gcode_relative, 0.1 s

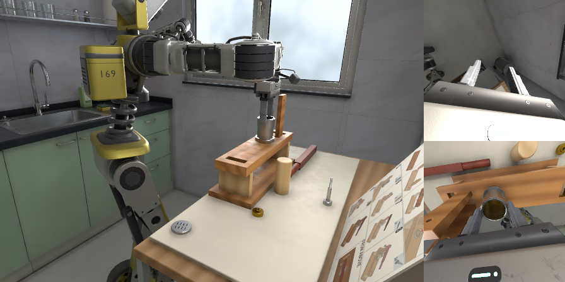R 378 -314 214, -1 0 -100, -86 -51 0, 56. L 437 278 343, 42 6 -90, 88 -25 40, 58. Camera -236 -976 421, 49 81 -31, 86 -52 1

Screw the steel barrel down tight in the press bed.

T1 G91 G1 X0.0 Y0.0 Z0.0 A-0.4 B0.3 C-10.7 S45.6
